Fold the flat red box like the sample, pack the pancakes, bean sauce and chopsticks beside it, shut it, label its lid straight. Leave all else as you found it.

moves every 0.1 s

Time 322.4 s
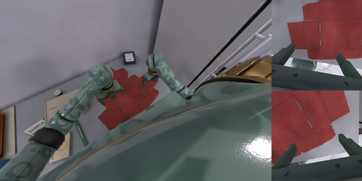C561 R528641343500600500585500553110e571607288 L467625305500600500584500554110e423590250 E467561

hold
B498499501
B494495503
B487491505
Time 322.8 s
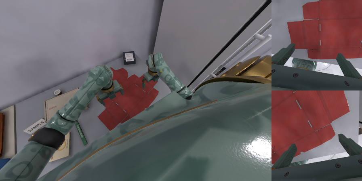C561 R528641343500600500585500553110e571607288 L467625305500600500584500554110e423590251 E467561

L502499499 B481486508
R502499499 B475482510
B471478513
B467476514
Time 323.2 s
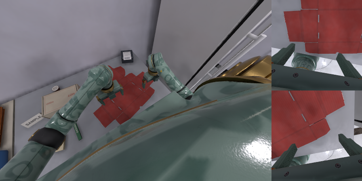C561 R528641343500600500585500553110e569607288 L467625305500600500584500554110e422590252 E467561

B464474515
B463473516
B463472516
B463473516
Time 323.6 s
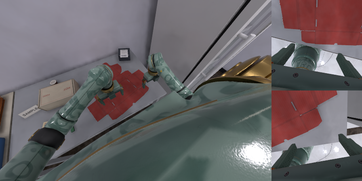C561 R528641343500600500585500553110e571607288 L467625305500600500584500554110e423590251 E467561

B465475515
B469477513
B473480511
B478484509
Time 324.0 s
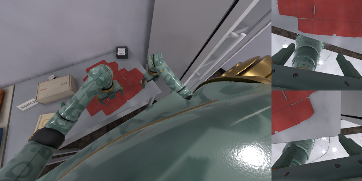C561 R528641343500600500585500553110e569607288 L466625305500600500584500554110e422590251 E467561

B484488507
B491493504
hold
hold
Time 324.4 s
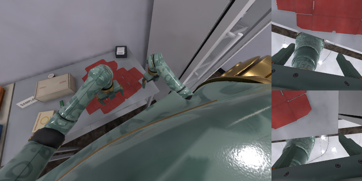C561 R528641343500600500585500553110e570607288 L466625305500600500584500554110e423590251 E467561

R499500500
hold
hold
E504497
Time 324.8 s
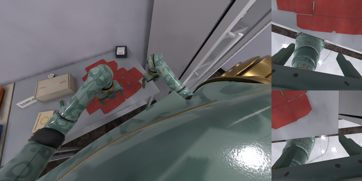C561 R528641343500600500585500553110e571607288 L466625305500600500584500554110e423590250 E467561

E524485
E555466
E587446
E605435
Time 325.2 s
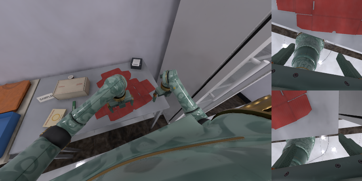C555 R547643334500600500593500537110e580609272 L480627308500600500593500538110e428592262 E477554

E603436
E579451
hold
hold
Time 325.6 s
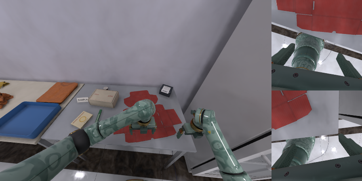C541 R582648306500600500600500500110e589614237 L510632307500600500600500501110e445597283 E499541

hold
hold
hold
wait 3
L497502500e496497503
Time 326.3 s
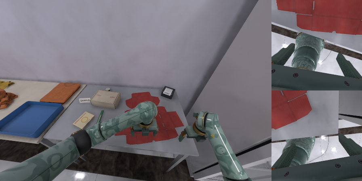C541 R583648305500600500600500499110e590614236 L511632307500600500600500500110e445597284 E500540

L493507501499500501500e490492508
L487513503498500502500e483486514
L480517506497500502500e476480518
L473521510498499502500e470475520
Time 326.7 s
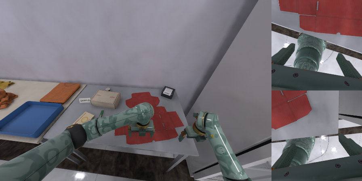C541 R583648305500600500600500499110e589614236 L506637308498600498600502499110e438592289 E500540

L466522516498497501500e467470519
L461521521499495500500e466468517
L459518526500493499500e466467514
L460514526501493498500e470470510
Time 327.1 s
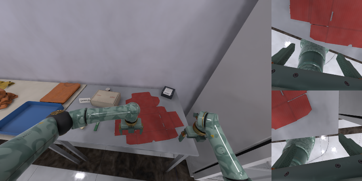C541 R583648305500600500600500499110e590614236 L491646317497600497600503506110e425579296 E500540

L464509524502494498500e474473506
L473505519503495498500e481480503
L484502511e490489502
L494500504e496495501
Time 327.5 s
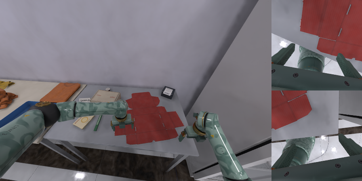C541 R583648305500600500600500499110e590614236 L480649325500600500599500513110e416571298 E500540

hold
hold
L500500500
hold
R501500501500499499500
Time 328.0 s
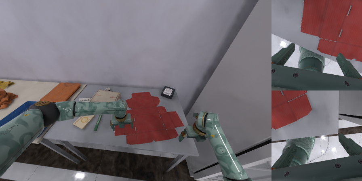C541 R583648305500600500600500499110e590614236 L479649326500600500599500513110e416570298 E500540

R503500504501496497500
R505500508502492495500
R507500512503489492500
R510500516504484488500
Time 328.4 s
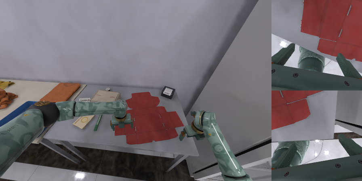C541 R586648309510599504599490512110e590614237 L479649326500600500599500513110e416570298 E500540

R513499521505480485500
R515496527506476482500
R515493533506472478500
R514489538506468474500
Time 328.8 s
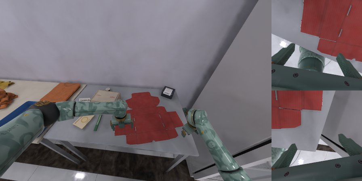C541 R592647322533592519581461545110e591613242 L479649326500600500599500513110e416570298 E500540

R512484543505464471500
R508478548504461467500
R502472552503458462500
R494467555503456457500
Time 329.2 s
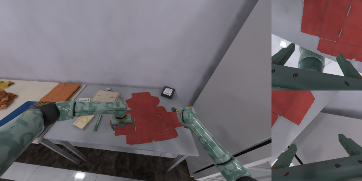C541 R595637342555567549516434573110e593610249 L479649326500600500599500513110e416570298 E500540

R484464555502454453500
R472462553501453449500
R458463548500453444500
R446468542500452439500
